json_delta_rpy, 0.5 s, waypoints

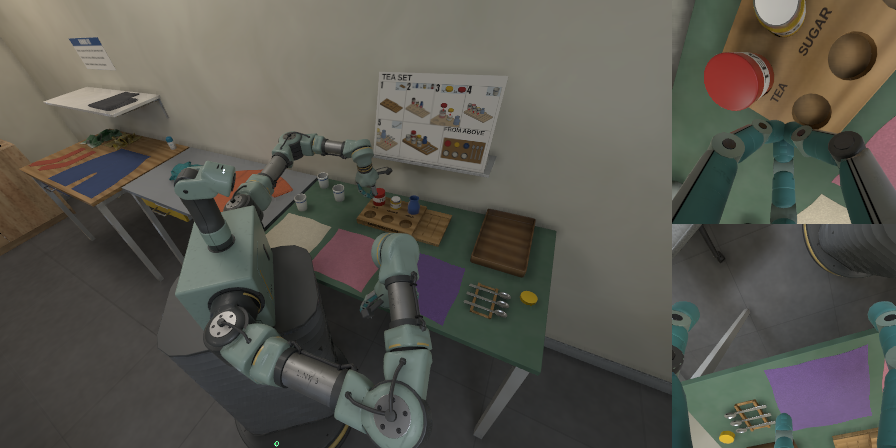R 410 -191 197, 0 0 -100, 0 100 0, 142, tips 0 -82 147, 71 41 147, -71 41 147. L 517 428 119, 14 14 -98, 32 -94 -9, 0, tips 0 6 146, 6 -2 147, -4 -3 147. Base. Camera 271 -587 892, 6 75 -66, 97 -19 -13

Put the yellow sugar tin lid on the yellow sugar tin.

{"right": {"position": {"x": 0.2, "y": 0.1, "z": -0.2}, "rotation": {"roll": 0.0, "pitch": -0.1, "yaw": 0.0}}, "left": {"position": {"x": -13.6, "y": -14.1, "z": 2.0}, "rotation": {"roll": -1.2, "pitch": 1.3, "yaw": 0.0}, "thumb": {"thumb_x": 0.0, "thumb_y": 4.2, "thumb_z": -0.5}, "index": {"index_x": 2.4, "index_y": 0.1, "index_z": -0.5}, "middle": {"middle_x": -1.2, "middle_y": -1.4, "middle_z": -0.3}}, "base": {"forward": 0.1, "left": 0.0, "turn_left": 0.0}}
